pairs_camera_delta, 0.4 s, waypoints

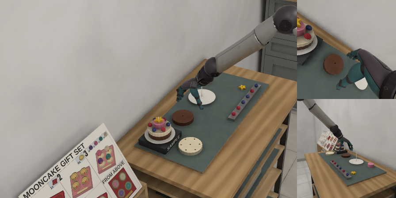R 178 16 1879, 9 82 57, -77 -31 56, 96, tips 15 -12 123, 21 106 124, 4 106 125, -13 107 122, -28 104 102. Camera 1191, -8 -82 -57

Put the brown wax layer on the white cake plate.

position x=-34 y=+34 z=+9 rotation rx=+0.2 ry=-0.5 rz=-0.2 thumb thumb_x=+0 thumb_y=+0 thumb_z=+0
